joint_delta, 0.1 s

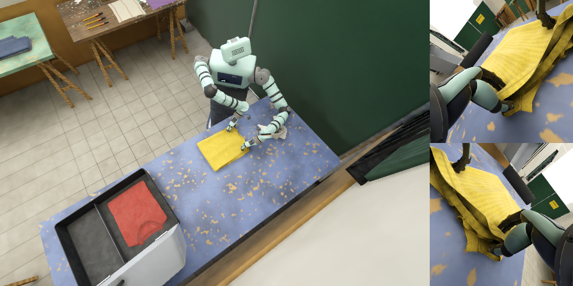R joints 122 3 -106 92 -142 112 -70, 440 90 24, 14 -9 -99, 85 -50 17, 38, tips 13 14 105, 18 64 105, 4 65 105. L joints 44 56 -23 96 102 -69 -9, 573 224 24, 9 -14 -99, -57 81 -17, 35, tips 12 -16 105, 18 -63 105, 4 -63 105. Torso joints 168. Base. Camera 1200 114 1397, -41 -8 -91, -22 98 1

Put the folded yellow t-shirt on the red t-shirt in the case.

R499498502507479509494515t500491500i500508500m500508500 L492499510498513503475517t500510500i500490500m500490500 T499
